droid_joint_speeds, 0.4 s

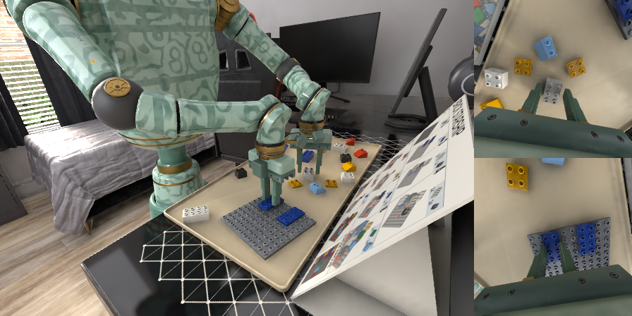R joints 53 -2 -80 65 77 -98 12, 414 52 34, 0 0 -100, 100 -10 0, 24. L joints 34 41 -56 97 78 -100 16, 405 239 37, 0 0 -100, -87 -49 0, 41. Torso joints 388. Base. Camera 730 -321 372, -69 59 -42, 67 74 -7

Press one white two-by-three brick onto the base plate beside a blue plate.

[0.00, 0.01, 0.00, 0.01, 0.00, 0.00, 0.00, 0.99, 0.00, 0.00, 0.00, 0.01, 0.00, 0.00, 0.01, 1.00, 0.000, 0.000, 0.000, 0.000]
